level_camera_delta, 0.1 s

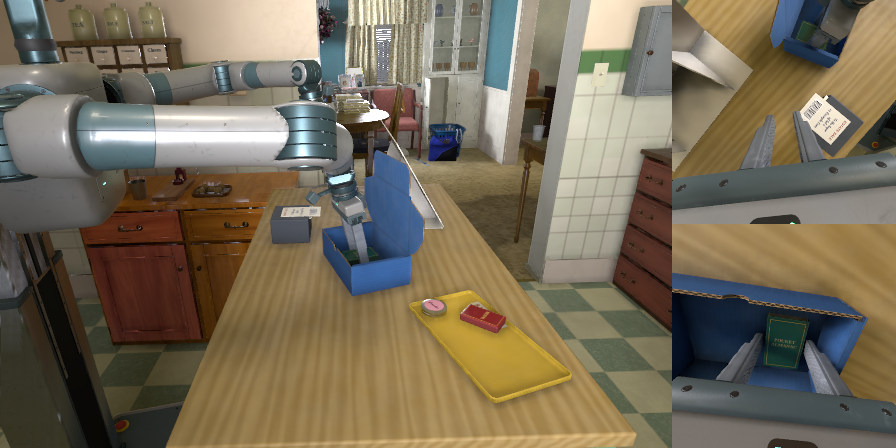R 44 502 998, 20 98 7, -31 0 95, 68. L -39 316 1221, 19 97 -17, -67 -1 -74, 30. Base. Camera 523, -1 39 92, 100 3 0

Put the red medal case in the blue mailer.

R498457499 L500500500 B500500500
